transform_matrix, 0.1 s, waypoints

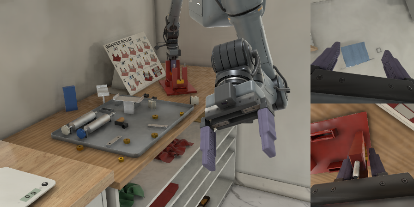R 57 -817 931, 0 0 -100, 8 -100 0, 32. L 161 702 1208, 19 82 -54, -77 47 44, 94. Base. Camera 331 1212 1499, -8 -93 -35, -99 10 -4
right matrix: 0.996 0.084 0.005 0.057 0.084 -0.996 0.002 -0.817 0.005 -0.001 -1.000 0.931; gripper: 0.032
left matrix: -0.613 -0.767 0.192 0.161 -0.328 0.468 0.820 0.702 -0.719 0.439 -0.539 1.208; gripper: 0.094
base: 0.000 0.000 0.000

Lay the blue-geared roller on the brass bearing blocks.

right matrix: 0.996 0.085 -0.001 0.057 0.085 -0.996 0.002 -0.817 -0.001 -0.002 -1.000 0.941
left matrix: -0.621 -0.760 0.191 0.161 -0.331 0.475 0.815 0.703 -0.710 0.443 -0.547 1.208
